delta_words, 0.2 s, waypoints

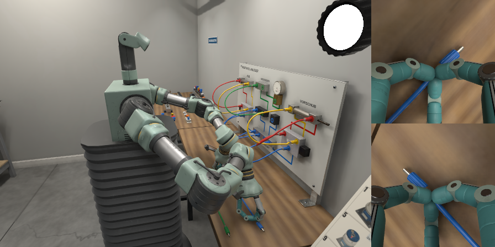R 229 605 592, 16 88 -45, -30 47 83, 2, tips 0 -10 133, 8 2 131, -8 2 131. L 164 604 950, -1 88 47, -2 -47 88, 2, tips 0 11 133, 7 -3 132, -9 -3 132. Base. Camera 610, -1 35 93, 100 4 0

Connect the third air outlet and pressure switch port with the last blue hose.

R left 1 up 24 away 4 tipaway 0 open 15t500520482i473487474m526488476 L up 24 near 4 tipaway 0 open 16t500479482i475513473m528514473 B500500500
